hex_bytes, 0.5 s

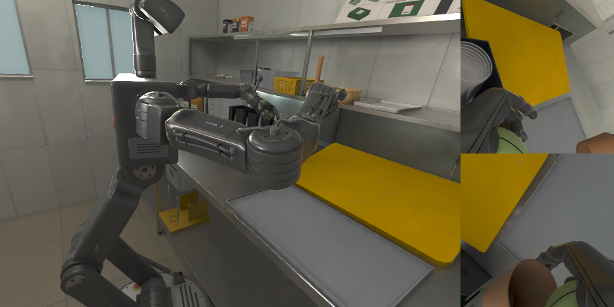R 224 239 776, -35 40 85, 45 87 -22, 83, tips 15 -1 125, 24 98 126, 6 96 126, -10 41 63, -21 39 57. L 191 213 1092, 0 18 -98, -91 -41 -7, 51, tips 15 -2 124, 15 -92 126, 6 -43 74, -10 -41 66, -21 -39 59. Base. Camera 512, 2 36 93, 100 -6 0

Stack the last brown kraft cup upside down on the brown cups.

A09627C72AECA809562B78008008008008008008008008008008008007FD8007F381C7B28EA80581F7EF788800800800800800800800800800800800800800800800800800800
